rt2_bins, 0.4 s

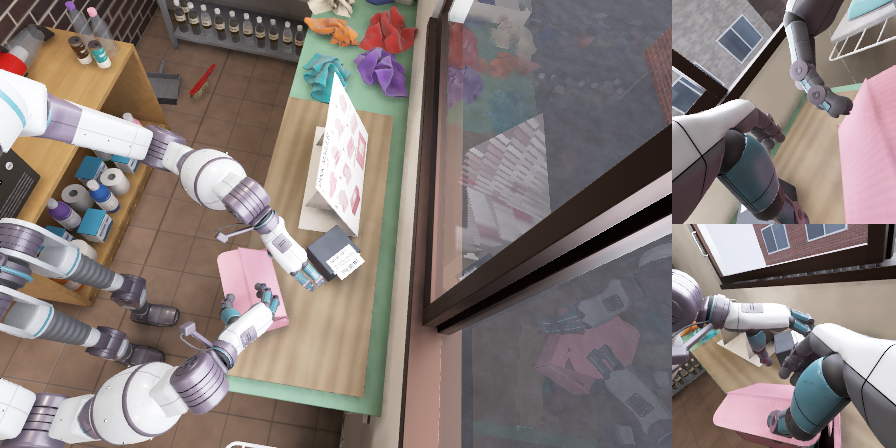R 571 26 1017, -36 65 -67, 89 46 -3, 49, tips 21 23 153, 30 93 155, 6 93 155. L 678 131 971, 25 6 -97, -80 58 -17, 104, tips 21 4 153, 30 -120 155, 6 -120 154. Base. Camera 730 -200 1949, 3 44 -90, 98 16 11

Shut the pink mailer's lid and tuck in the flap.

0 128 128 125 128 128 126 148 128 128 128 128 128 128 128 128 128 124 123 103 120 161 81 32 128 128 128 128 128 128 128 128 128 128 128 128
